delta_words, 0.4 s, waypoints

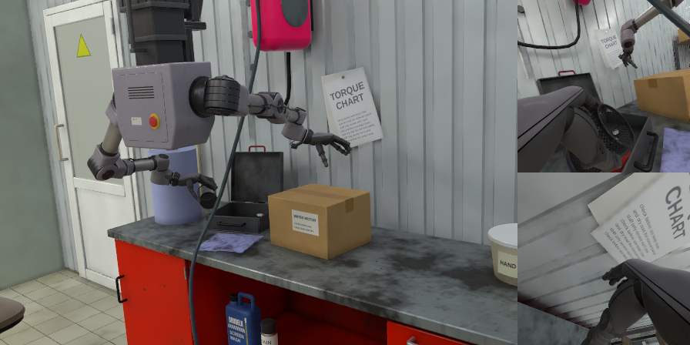R 300 378 2189, 51 79 -33, 81 -32 50, 96, tips 15 -12 123, 26 105 124, 5 106 125, -16 106 122, -40 102 103. L -266 512 2276, 60 76 -23, -77 48 -41, 75, tips 15 -3 125, 25 -96 127, 5 -91 125, -15 -91 122, -37 -92 108. Base. Camera 680, -1 19 98, 100 7 0

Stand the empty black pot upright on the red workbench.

R down 1 L left 30 near 30 tipnear 17 tipright 2 close 16t501478499i503501500m500509499r499501500l500500500 B500500500
